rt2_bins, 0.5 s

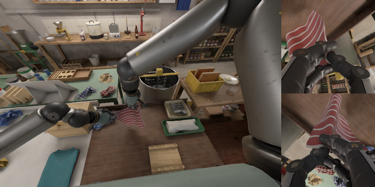R 481 -5 321, 23 -4 -97, -71 68 -19, 0, tips 0 -6 145, 23 -5 144, 0 10 150, -23 -6 144. L 465 134 240, 47 -40 -79, 80 56 20, 0, tips 0 6 145, 23 5 144, 0 -9 150, -23 5 144. Base. Camera 135 -7 779, 68 -8 -73, -11 -99 0

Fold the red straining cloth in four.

0 123 123 119 118 147 175 255 128 128 128 128 128 128 128 128 128 128 128 128 124 136 137 146 149 94 255 128 128 128 128 128 128 128 128 128 128 128 128 128 128 128
